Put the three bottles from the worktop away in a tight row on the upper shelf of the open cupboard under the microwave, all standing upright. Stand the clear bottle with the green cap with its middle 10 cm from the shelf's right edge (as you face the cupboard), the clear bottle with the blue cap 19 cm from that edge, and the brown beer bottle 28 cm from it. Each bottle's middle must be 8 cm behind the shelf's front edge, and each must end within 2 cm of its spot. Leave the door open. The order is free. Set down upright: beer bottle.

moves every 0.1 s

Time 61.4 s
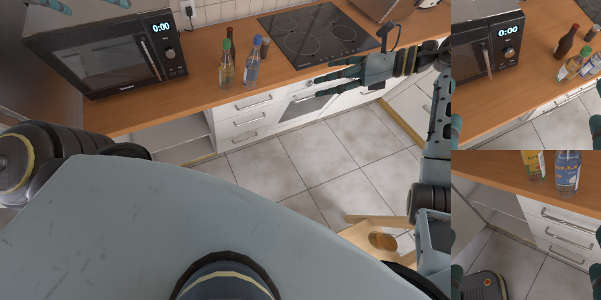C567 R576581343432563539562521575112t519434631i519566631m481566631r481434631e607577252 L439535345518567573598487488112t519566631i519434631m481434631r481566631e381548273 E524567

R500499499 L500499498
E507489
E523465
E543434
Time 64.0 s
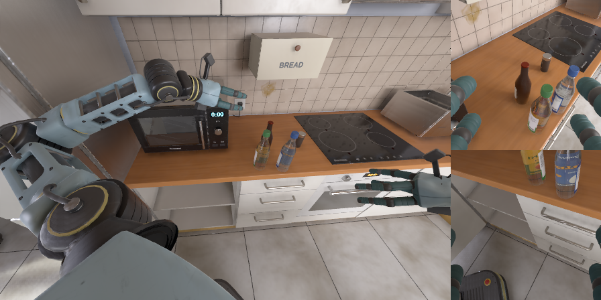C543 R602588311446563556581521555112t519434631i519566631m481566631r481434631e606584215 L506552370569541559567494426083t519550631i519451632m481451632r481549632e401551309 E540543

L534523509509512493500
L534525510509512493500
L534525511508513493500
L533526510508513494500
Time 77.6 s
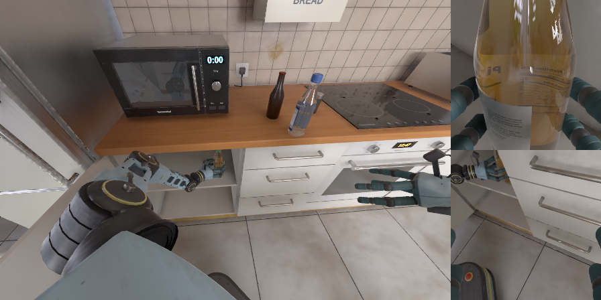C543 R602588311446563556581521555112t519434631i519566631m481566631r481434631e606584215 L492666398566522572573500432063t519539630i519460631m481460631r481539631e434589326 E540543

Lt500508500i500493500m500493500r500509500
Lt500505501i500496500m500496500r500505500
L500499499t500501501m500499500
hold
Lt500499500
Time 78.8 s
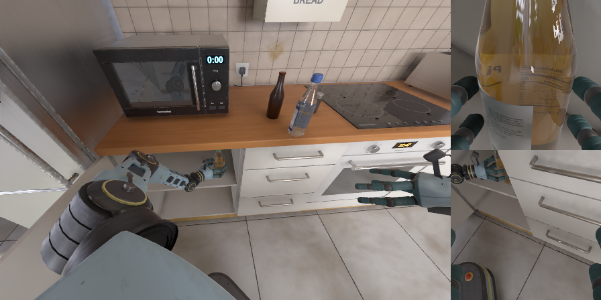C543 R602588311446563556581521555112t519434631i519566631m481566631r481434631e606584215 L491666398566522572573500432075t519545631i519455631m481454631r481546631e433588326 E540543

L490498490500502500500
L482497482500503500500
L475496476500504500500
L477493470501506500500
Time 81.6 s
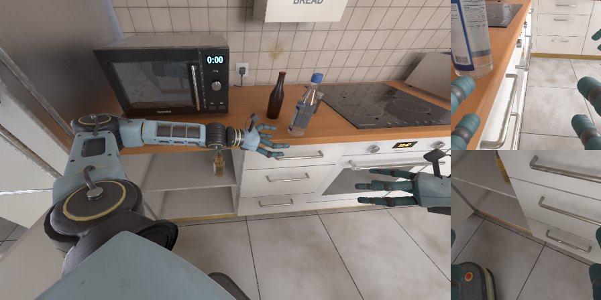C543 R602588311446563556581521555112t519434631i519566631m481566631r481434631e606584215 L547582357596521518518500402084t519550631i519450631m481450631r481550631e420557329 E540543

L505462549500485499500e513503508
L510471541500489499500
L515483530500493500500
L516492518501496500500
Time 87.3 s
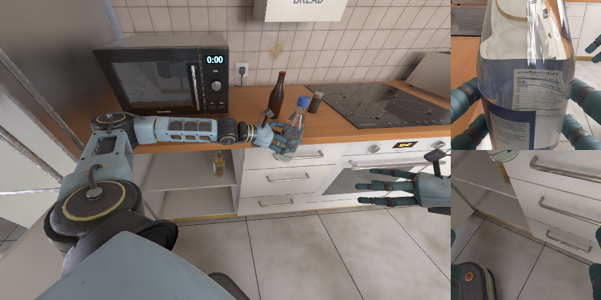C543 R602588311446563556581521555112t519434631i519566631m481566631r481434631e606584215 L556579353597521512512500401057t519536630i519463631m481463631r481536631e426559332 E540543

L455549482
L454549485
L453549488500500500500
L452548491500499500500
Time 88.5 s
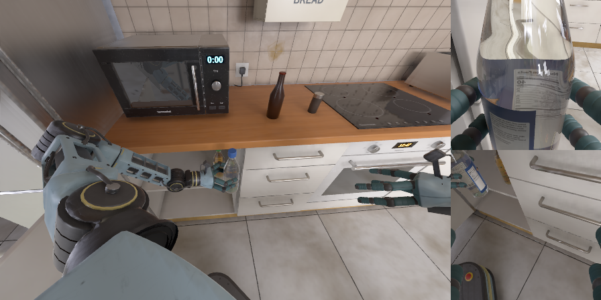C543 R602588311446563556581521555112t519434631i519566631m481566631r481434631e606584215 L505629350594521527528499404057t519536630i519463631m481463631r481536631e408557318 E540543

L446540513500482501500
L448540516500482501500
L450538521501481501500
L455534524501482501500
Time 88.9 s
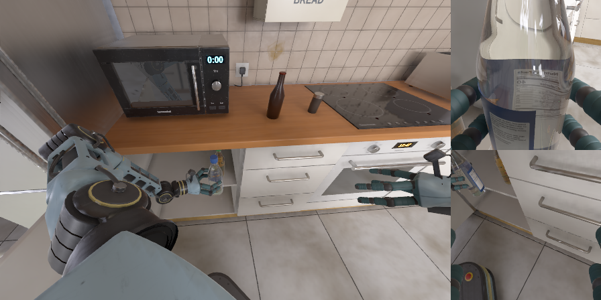C543 R602588311446563556581521555112t519434631i519566631m481566631r481434631e607584215 L489641355588521543544499410057t519536630i519463631m481463631r481536631e410561320 E540543

L465526524501485501500
L476518520500488500500
L487509512
hold
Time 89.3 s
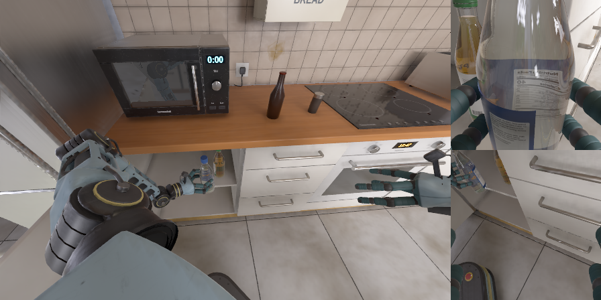C543 R602588311446563556581521555112t519434631i519566631m481566631r481434631e607584215 L477651363579521558559499419057t519536630i519463631m481463631r481536631e413566322 E540543

hold
L499498499
hold
hold
L497501506500497500500
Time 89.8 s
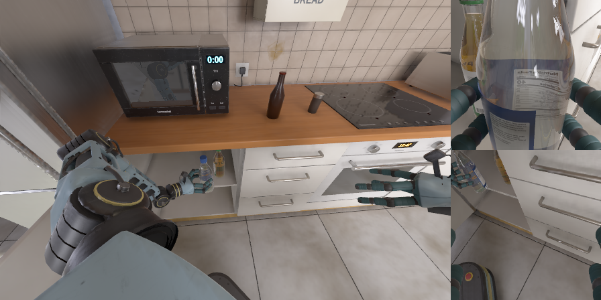C543 R602588311446563556581521555112t519434631i519566631m481566631r481434631e607584215 L477651364578521558560499420057t519536630i519463631m481463631r481536631e413566322 E540543

L494504515500494500500
L490508529500490501500e512510508
L487510539500486501500
L486510547500484501500
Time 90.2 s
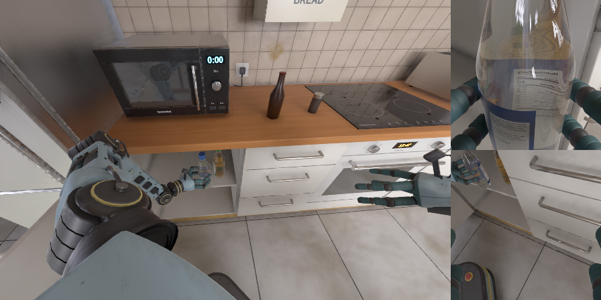C543 R602588311446563556581521555112t519434631i519566631m481566631r481434631e607584215 L474655374571522567569499427057t519536630i519463631m481463631r481536631e416569324 E540543

L487509549500482501500
L489508545500483501500
L491507539500485500500
L493507529500489500500
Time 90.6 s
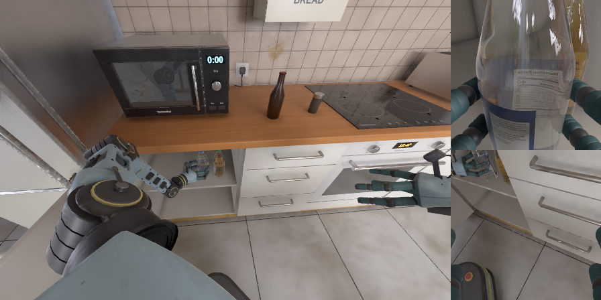C543 R602588311446563556581521555112t519434631i519566631m481566631r481434631e607584215 L470659390558522579581500441057t519536630i519463631m481463631r481536631e421573326 E540543

L495508521500492500500
L497509513500494500500
L498509509
L498509505501497500500
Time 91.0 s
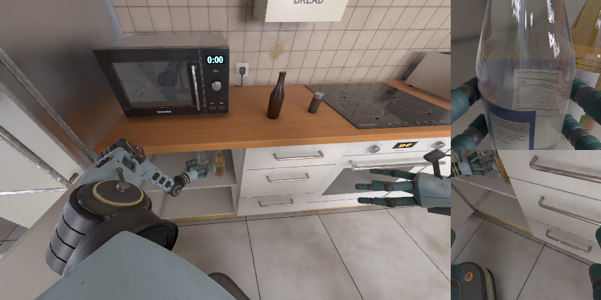C543 R602588311446563556581521555112t519434631i519566631m481566631r481434631e607584215 L469662395553522582584499446057t519536630i519463631m481463631r481536631e426578327 E540543

L499508503
L499507501
L500506500500499501500
hold
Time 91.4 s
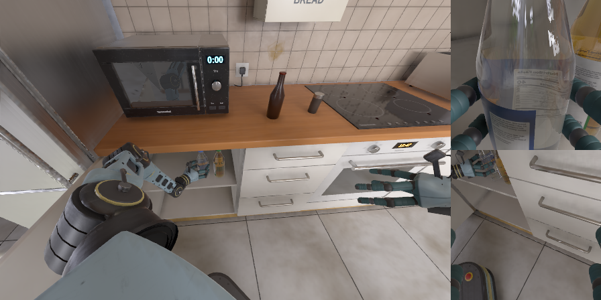C543 R602588311446563556581521555112t519434631i519566631m481566631r481434631e607584215 L468665396551522583585500447057t519536630i519463631m481463631r481536631e428581327 E540543

hold
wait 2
L500501499t500489499i500519497m500518497r500482497
Lt499500500i500499500m500499500r500499500
Lt500502500i500498500m500498500r500502500
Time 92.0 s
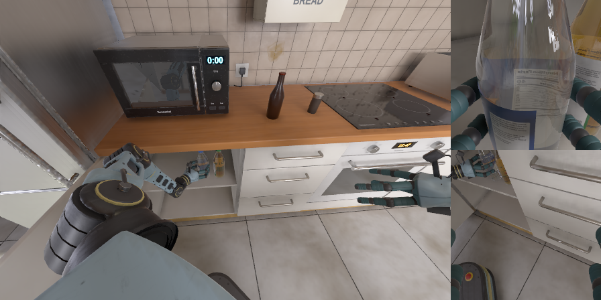C543 R602588311446563556581521555112t519434631i519566631m481566631r481434631e606584215 L468666396551522583585500448059t519537631i519462631m481462631r481537631e429582327 E540543

Lt500504500i500496500m500496500r500504500
Lt500508500i500492500m500492500r500508500
Lt500508500r500508500
Lt500505500i500496500m500496500r500505500
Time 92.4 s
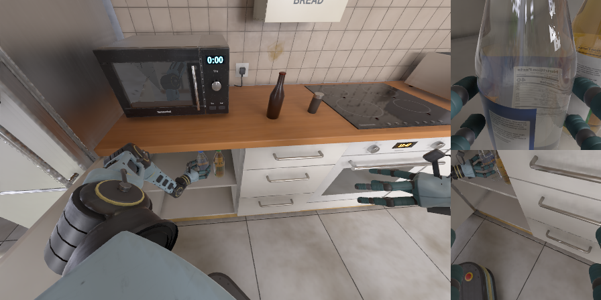C543 R602588311446563556581521555112t519434631i519566631m481566631r481434631e606584215 L468666396551522583585500448073t519545631i519455631m481456631r481544631e429582327 E540543

Lt500501500
hold
hold
L500498500
hold
hold
L500498499
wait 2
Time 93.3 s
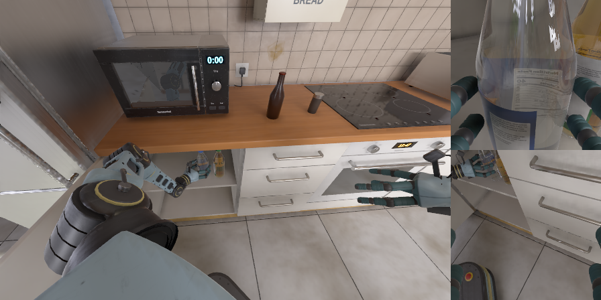C543 R602588311446563556581521555112t519434631i519566631m481566631r481434631e606584215 L468666396551522583585500448075t519546631i519454631m481454631r481546631e428581327 E540543

L497498495
L493497488
L487497479
L483496471
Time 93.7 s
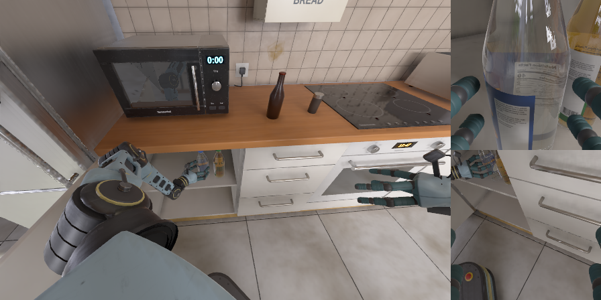C543 R602588311446563556581521555112t519434631i519566631m481566631r481434631e606584215 L466665392551522583585500448075t519546631i519454631m481454631r481546631e426580326 E540543

L485494468
L492490469500502499500
L504484468500505499500t500504500i500496500m500496500r500505500
L518476466501510500500
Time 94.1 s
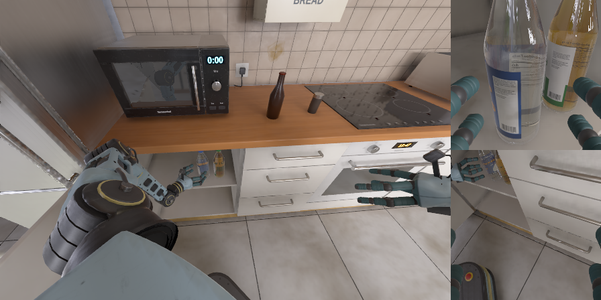C543 R602588311446563556581521555112t519434631i519566631m481566631r481434631e606584215 L464662381553523582584500446079t519548631i519453631m481453631r481547631e421576325 E540543

L530469463501513500500i500496500m500496500r500504500
L539465463501515499500
L544462464501516499500
L546461466501517499500
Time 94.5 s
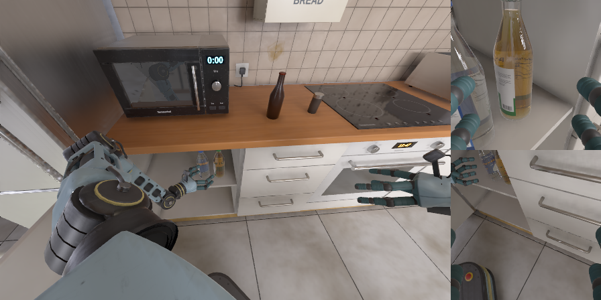C543 R602588311446563556581521555112t519434631i519566631m481566631r481434631e606584215 L476651369565522572574500433083t519550631i519450631m481450631r481550631e415568323 E540543

L547459468502517499500
L548459470501516499500
L549457473501516499500
L550457475500515499500
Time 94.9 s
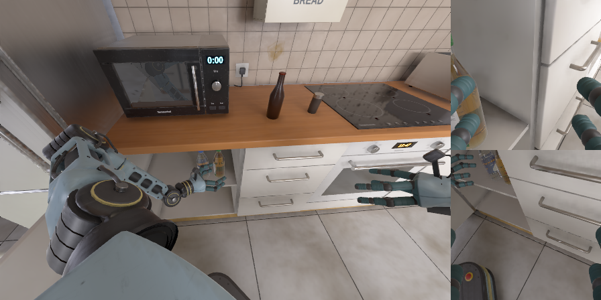C543 R602588311446563556581521555112t519434631i519566631m481566631r481434631e606584215 L492637359577521560561500421083t519550631i519450631m481450631r481550631e410561320 E540543

L550456477501515499500
L550456478500515499500
L550455480500515499500
L550454482500515500500
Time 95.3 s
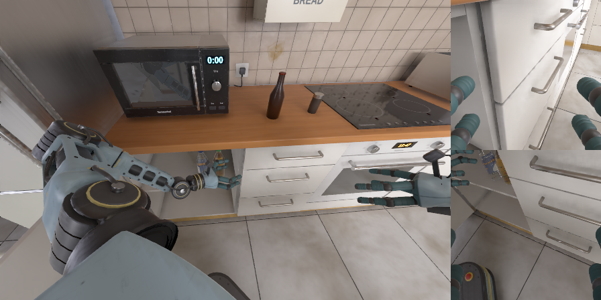C543 R602588311446563556581521555112t519434631i519566631m481566631r481434631e606584215 L509623352586521547548500412083t519550631i519450631m481450631r481550631e408557319 E540543

L550452484501515500500
L550451486501515500500
L548450489500516499500
L547448492500516499500
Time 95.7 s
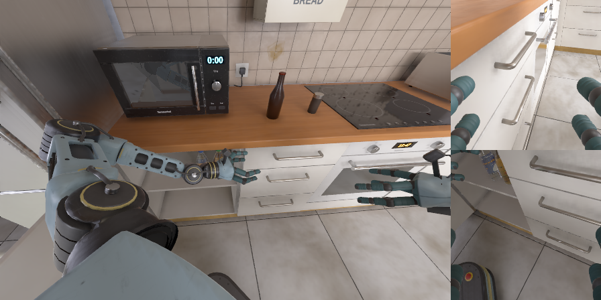C543 R602588311446563556581521555112t519434631i519566631m481566631r481434631e606584215 L524609348592521534534500406083t519550631i519450631m481450631r481550631e409556320 E540543

L544446499500516499500
L540445507500514500500
L533446519500511500500
L525450532
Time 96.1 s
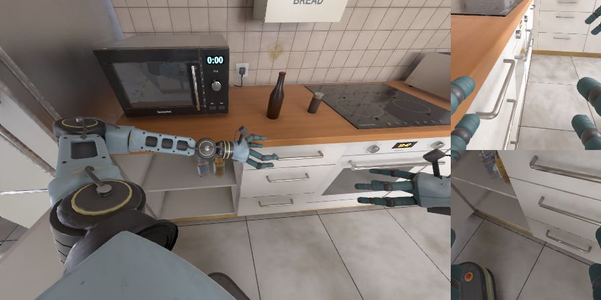C543 R602588311446563556581521555112t519434631i519566631m481566631r481434631e606584215 L538591349596521518518500402083t519550631i519450631m481450631r481550631e413557324 E540543

L514458545501499499500
L504467555500493499500
L495475561500489499500
L489481564500487500500
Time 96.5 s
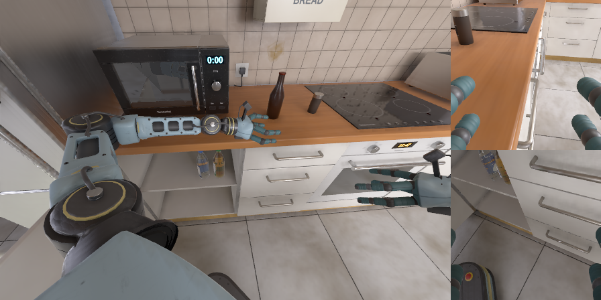C543 R602588311446563556581521555112t519434631i519566631m481566631r481434631e606584215 L541579366596521521521500402083t519550631i519450631m481450631r481550631e418556327 E540543

L485486565501486500500
L481491565501485500500
L482495564501485500500
L486498563500485500500
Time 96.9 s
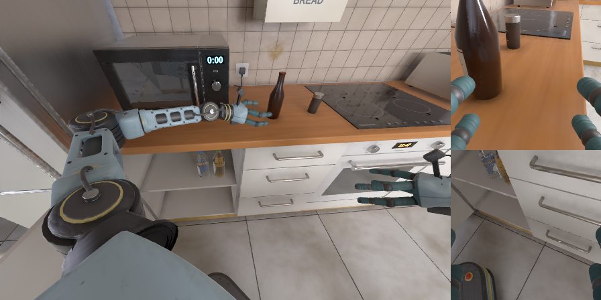C543 R602588311446563556581521555112t519434631i519566631m481566631r481434631e606584215 L536575388591521535536500407083t519550631i519450631m481450631r481550631e420556329 E540543

L494500555500488500500
L502501541500491500500
L506502524
L505502511
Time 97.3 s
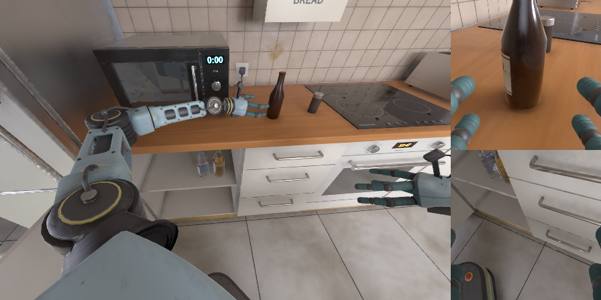C543 R602588311446563556581521555112t519434631i519566631m481566631r481434631e606584215 L536574404587521545546499411083t519550631i519450631m481450631r481550631e427557333 E540543

hold
hold
hold
hold
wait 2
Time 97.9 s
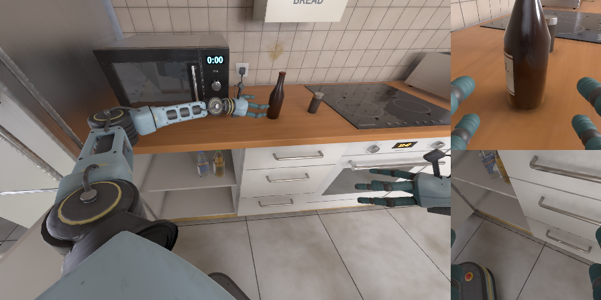C543 R602588311446563556581521555112t519434631i519566631m481566631r481434631e606584215 L536575405586521546547500412083t519550631i519450631m481450631r481550631e428557333 E540543

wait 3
L508499502
L516501506
L526502512
L532504516
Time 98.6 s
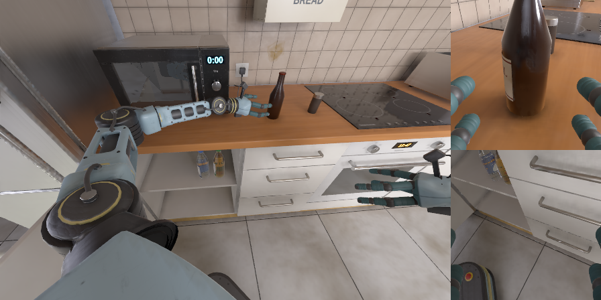C543 R602588311446563556581521555112t519434631i519566631m481566631r481434631e606584215 L541576407586521546547500412083t519550631i519450631m481450631r481550631e432558336 E540543

L533504516
L530503515
L525501512
L521500510
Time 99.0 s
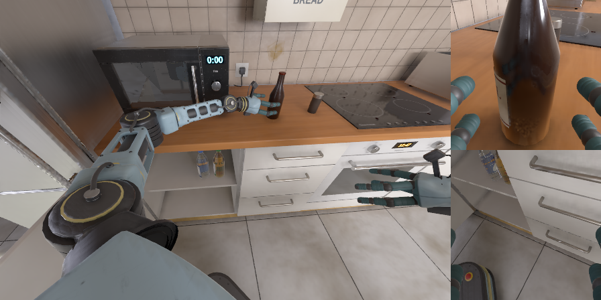C543 R602588311446563556581521555112t519434631i519566631m481566631r481434631e606584215 L550577412587521545547500411083t519550631i519450631m481450631r481550631e444561339 E540543

L517499508
L515499507
L512500506
L510500504
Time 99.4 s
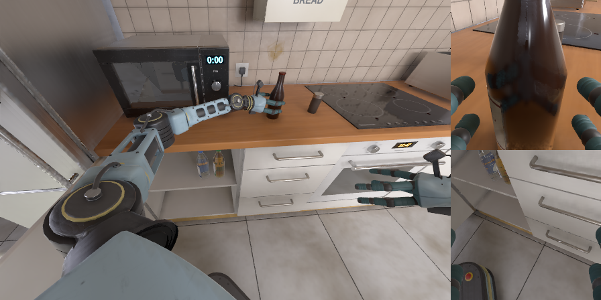C543 R602588311446563556581521555112t519434631i519566631m481566631r481434631e606584215 L557577415587521546547500412083t519550631i519450631m481450631r481550631e451563340 E540543

L506499502
hold
hold
Lt500493500i500506500m500506500r500494500
